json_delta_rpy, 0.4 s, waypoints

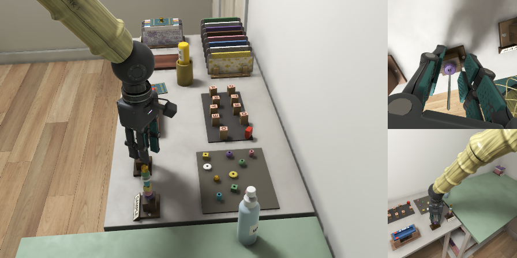R 733 -252 68, -1 1 -100, -96 -26 0, 31. Base. Camera 331 -836 691, 54 56 -63, 70 -71 -2

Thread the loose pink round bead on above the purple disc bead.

{"arm": {"position": {"x": 14.7, "y": -34.2, "z": 42.8}}}
